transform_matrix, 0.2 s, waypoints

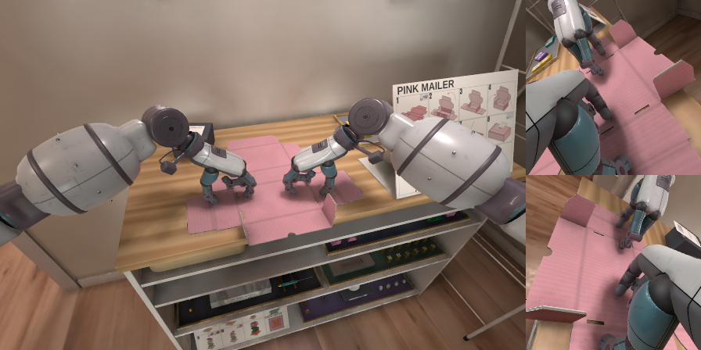R 731 -124 18, 1 0 -100, 10 100 0, 41, tips 18 15 148, 22 100 149, 9 54 92. L 710 88 18, 0 0 -100, -24 97 0, 40, tips 24 -18 147, 21 -103 149, 9 -54 93. Base. Head 0 41. Camera 226 -1 513, 76 0 -65, 0 -100 0
right matrix: -0.995 0.100 0.011 0.731 0.100 0.995 0.001 -0.124 -0.011 0.002 -1.000 0.018; gripper: 0.041; thumb: 0.018 0.015 0.148; index: 0.022 0.100 0.149; middle: 0.009 0.054 0.092
left matrix: -0.971 -0.237 0.004 0.710 -0.237 0.971 0.001 0.088 -0.004 0.000 -1.000 0.018; gripper: 0.040; thumb: 0.024 -0.018 0.147; index: 0.021 -0.103 0.149; middle: 0.009 -0.054 0.093
base: 0.000 0.000 0.000
head: 0.000 0.714

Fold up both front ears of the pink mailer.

right matrix: -0.983 0.182 -0.003 0.718 0.182 0.983 0.009 -0.106 0.004 0.008 -1.000 0.008; gripper: 0.042; thumb: 0.024 0.015 0.148; index: 0.022 0.102 0.149; middle: 0.009 0.054 0.093
left matrix: -0.987 -0.161 -0.001 0.718 -0.161 0.987 0.001 0.109 0.001 0.001 -1.000 0.008; gripper: 0.042; thumb: 0.020 -0.014 0.148; index: 0.021 -0.099 0.149; middle: 0.009 -0.054 0.092
